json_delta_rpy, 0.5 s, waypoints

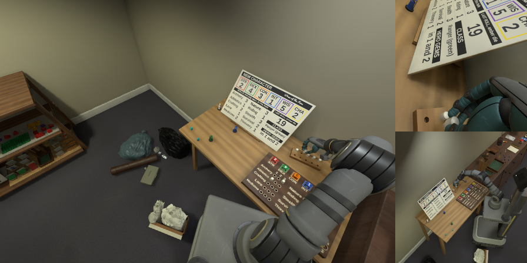R 537 -218 835, 1 0 -100, 89 45 0, 7, tips 13 28 104, 20 47 105, 6 47 105. Base. Camera 11 181 1483, 58 19 -80, 31 -95 0

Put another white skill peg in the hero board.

{"arm": {"position": {"x": -143.7, "y": 89.6, "z": 6.0}, "rotation": {"roll": 1.1, "pitch": -1.3, "yaw": 35.9}, "grip": 0.00, "thumb": {"thumb_x": 1.0, "thumb_y": 7.1, "thumb_z": -1.9}, "index": {"index_x": -0.6, "index_y": -2.0, "index_z": -0.9}, "middle": {"middle_x": -0.2, "middle_y": -2.5, "middle_z": -1.0}}}
